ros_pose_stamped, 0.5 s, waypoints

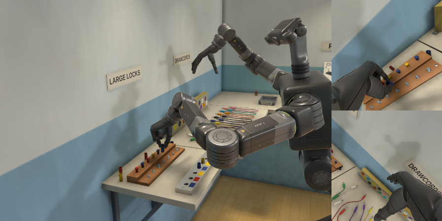R 479 -293 324, 0 0 -100, 100 0 0, 96, tips 15 -12 123, 21 106 124, 4 106 125, -13 107 122, -28 104 102. L 587 152 90, 2 0 -100, -98 19 -2, 1, tips 15 -34 124, 16 -57 125, 7 -44 65, -10 -41 58, -21 -41 52. Base. Camera 224 1294 583, 28 -92 -28, -96 -28 -4
right_pose: {position: {x: 0.4794, y: -0.2932, z: 0.3241}, orientation: {x: 0.707, y: 0.707, z: 0.001, w: 0.000}}
right_gripper: {position: 0.0960}
right_thumb: {thumb_x: 0.0149, thumb_y: -0.0121, thumb_z: 0.1231}
right_index: {index_x: 0.0211, index_y: 0.1057, index_z: 0.1242}
right_middle: {middle_x: 0.0040, middle_y: 0.1063, middle_z: 0.1253}
right_ring: {ring_x: -0.0125, ring_y: 0.1067, ring_z: 0.1216}
right_little: {little_x: -0.0282, little_y: 0.1044, little_z: 0.1022}
left_pose: {position: {x: 0.5870, y: 0.1521, z: 0.0895}, orientation: {x: -0.637, y: 0.771, z: -0.005, w: 0.007}}
left_gripper: {position: 0.0011}
left_thumb: {thumb_x: 0.0152, thumb_y: -0.0341, thumb_z: 0.1238}
left_index: {index_x: 0.0162, index_y: -0.0567, index_z: 0.1254}
left_middle: {middle_x: 0.0068, middle_y: -0.0438, middle_z: 0.0647}
left_ring: {ring_x: -0.0096, ring_y: -0.0406, ring_z: 0.0576}
left_little: {little_x: -0.0215, little_y: -0.0408, little_z: 0.0521}
base: {forward: 0.0000, left: 0.0000, turn_left: 0.000}

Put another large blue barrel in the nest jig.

right_pose: {position: {x: 0.4797, y: -0.2934, z: 0.3241}, orientation: {x: 0.707, y: 0.707, z: -0.001, w: 0.000}}
right_thumb: {thumb_x: 0.0149, thumb_y: -0.0120, thumb_z: 0.1231}
left_pose: {position: {x: 0.5076, y: 0.2521, z: 0.0878}, orientation: {x: -0.624, y: 0.781, z: -0.001, w: 0.001}}
left_gripper: {position: 0.0005}
left_thumb: {thumb_x: 0.0163, thumb_y: -0.0437, thumb_z: 0.1211}
left_index: {index_x: 0.0174, index_y: -0.0464, index_z: 0.1221}
left_middle: {middle_x: 0.0068, middle_y: -0.0443, middle_z: 0.0636}
left_ring: {ring_x: -0.0101, ring_y: -0.0418, ring_z: 0.0563}
left_little: {little_x: -0.0212, little_y: -0.0409, little_z: 0.0519}
